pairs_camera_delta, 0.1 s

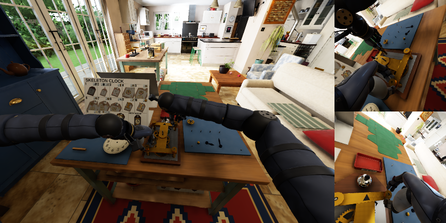R 47 60 633, -1 80 60, 59 -48 65, 28, tips 15 25 124, 24 68 125, 6 68 126, -10 41 66, -21 39 59. L -93 157 503, 0 80 60, -65 45 -61, 16, tips 13 -31 124, 24 -62 125, 6 -61 125, -10 -42 56, -22 -41 51. Base. Camera 513, 0 -80 -60

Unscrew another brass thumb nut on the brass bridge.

R: position x=-1 y=+1 z=+0 rotation rx=-0.5 ry=+20.3 rz=+14.5 grip=+1 thumb thumb_x=+0 thumb_y=+0 thumb_z=+0 index index_x=+0 index_y=-1 index_z=+0 middle middle_x=+0 middle_y=+0 middle_z=+0 ring ring_x=+0 ring_y=+0 ring_z=+0 little little_x=+1 little_y=+0 little_z=+0 | L: position x=+2 y=+0 z=-1 rotation rx=+0.0 ry=-20.0 rz=-15.0 grip=-15 thumb thumb_x=+5 thumb_y=-17 thumb_z=-5 index index_x=-1 index_y=+9 index_z=-3 middle middle_x=+0 middle_y=+5 middle_z=-2 ring ring_x=+0 ring_y=-2 ring_z=-1 little little_x=+0 little_y=-1 little_z=+0 | base forward=+0 left=+0 turn_left=+0.0
